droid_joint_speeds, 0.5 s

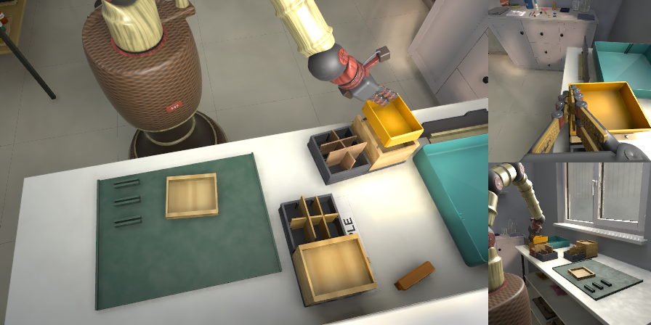R joints -25 25 31 80 85 34 59, 668 462 158, 26 72 -64, 96 -29 6, 2. Torso joints 165. Camera 939 -174 853, -40 25 -88, 55 84 -1

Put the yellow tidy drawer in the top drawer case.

[0.00, 0.02, 0.03, -0.02, 0.04, 0.00, -0.05, 1.00, 0.000]
